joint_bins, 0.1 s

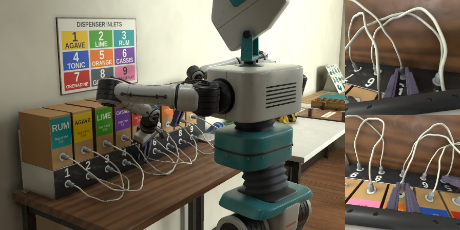R joints 104 29 -105 100 -101 67 -118, 558 -84 1009, 41 9 -91, -22 98 0, 16. L joints 95 40 -116 110 -124 48 -77, 532 116 901, 47 -22 -86, -20 92 -35, 17. Torso joints 402. Base. Camera -873 1179 1451, 74 -64 -21, -66 -75 -1

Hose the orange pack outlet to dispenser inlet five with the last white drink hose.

128 128 128 128 128 128 128 0 128 128 128 126 130 127 126 0 128 128 128 128
